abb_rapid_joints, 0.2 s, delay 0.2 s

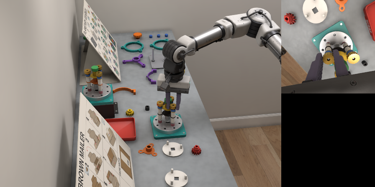R joints 81 107 -89 110 -74 85 -43, 661 -198 924, 0 0 -100, 95 -33 0, 24. Torso joints 580. Base. Camera 900 930 1740, -9 -83 -55, -99 12 -3
MoveAbsJ [81.5,107.1,-88.9,109.6,-73.5,85.2,-43.3], vmax, fine, tool0;
g_MoveTo 23.8;
Set_torso [580.0];
Set_base [0.0,0.0,0.0];

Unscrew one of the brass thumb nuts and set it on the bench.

MoveAbsJ [81.7,104.3,-86.9,110.0,-75.4,87.8,-71.5], vmax, fine, tool0;
g_MoveTo 14.7;
